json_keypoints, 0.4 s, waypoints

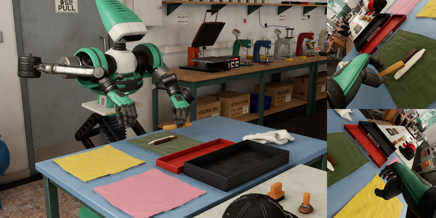R 439 -336 147, 0 0 -100, 98 17 0, 40, tips 15 20 124, 21 74 126, 4 74 126, -12 75 122, -27 77 109. L 445 -9 70, 0 -1 -100, -93 36 0, 15, tips 15 -32 125, 24 -61 125, 6 -62 125, -10 -43 56, -22 -41 51. Base. Camera 1519 -1347 555, -64 73 -23, 76 65 -1
{"right": {"points": [439.5, -336.6, 266.9, 410.2, -341.2, 146.9, 468.8, -330.8, 146.9], "thumb": [14.6, 19.9, 124.4], "index": [21.0, 74.3, 125.7], "middle": [4.1, 74.4, 125.6], "ring": [-12.4, 74.8, 121.8], "little": [-27.3, 76.6, 109.3]}, "left": {"points": [446.0, -7.5, 190.0, 429.2, -2.6, 70.0, 461.7, -15.0, 70.0], "thumb": [15.2, -31.8, 124.6], "index": [24.2, -61.0, 125.5], "middle": [5.9, -62.1, 125.3], "ring": [-10.1, -42.6, 55.8], "little": [-21.9, -41.5, 51.0]}, "base": [0.0, 0.0, 0.000]}

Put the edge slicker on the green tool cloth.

{"right": {"points": [439.5, -336.7, 266.9, 410.1, -341.2, 146.8, 468.8, -330.8, 146.9], "thumb": [14.6, 19.6, 124.4], "index": [20.9, 74.4, 125.9], "middle": [4.1, 74.5, 125.6], "ring": [-12.4, 74.6, 121.7], "little": [-27.3, 76.4, 109.3]}, "left": {"points": [428.5, -65.8, 184.9, 418.2, -65.2, 64.9, 438.1, -69.1, 64.8], "thumb": [17.7, -47.9, 119.5], "index": [22.7, -52.1, 122.5], "middle": [5.6, -55.3, 122.5], "ring": [-10.6, -42.1, 56.3], "little": [-21.2, -40.7, 51.6]}}
